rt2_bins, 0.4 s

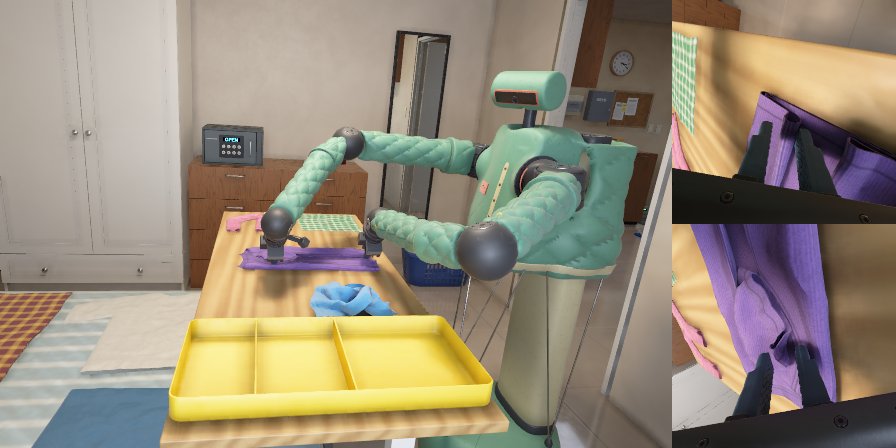R 872 54 39, 0 -70 -71, -1 71 -70, 23. L 561 -18 33, 0 -71 -71, 0 71 -71, 24. Base. Camera 916 1414 546, -16 -95 -28, -99 15 7

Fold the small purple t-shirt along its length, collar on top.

0 128 156 142 156 128 128 201 128 155 142 157 128 128 198 128 128 128
